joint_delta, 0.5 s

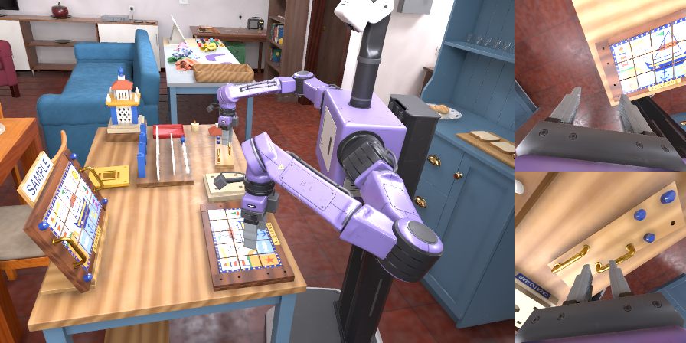R joints 91 78 81 101 -60 -100 -111, 475 -419 79, 0 1 -100, -26 -97 -1, 31. L joints 129 98 66 134 -35 -132 -110, 340 363 192, 0 0 -100, -27 -96 0, 67. Torso joints 716. Base. Camera 358 1055 733, -2 -88 -48, -100 -2 6

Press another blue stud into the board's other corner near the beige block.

R446421548155521506232500 L499501498501496502498500 T501
